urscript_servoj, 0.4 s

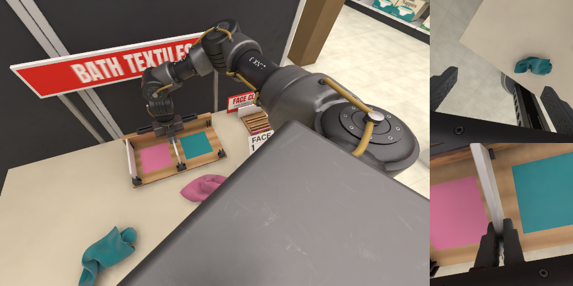R joints 85 27 -114 83 -64 -1 -9, 552 -246 97, 0 0 -100, -40 -92 0, 7. L joints 150 35 -141 93 -81 45 130, 495 394 526, 0 0 -100, 0 -100 0, 110. Torso joints 864. Base. Head -45 55. Camera 101 -50 730, 41 -41 -82, -71 -71 0
servoj([1.4832, 0.4689, -1.9854, 1.4541, -1.1131, -0.0248, -0.1610]) # right
rq_move(238) # right
servoj([2.6103, 0.6100, -2.4606, 1.6173, -1.4079, 0.7784, 2.2633]) # left
rq_move(0) # left
set_torso([0.864])
set_base([0.000, 0.000, 0.0000])
set_head([-0.7850, 0.9600])

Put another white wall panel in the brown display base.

servoj([1.4609, 0.4590, -1.9907, 1.4213, -1.0957, -0.0274, -0.1806]) # right
rq_move(255) # right
servoj([2.6085, 0.6081, -2.4610, 1.6146, -1.4074, 0.7791, 2.2624]) # left
set_base([0.000, 0.000, -0.0005])
set_head([-0.7838, 0.9598])
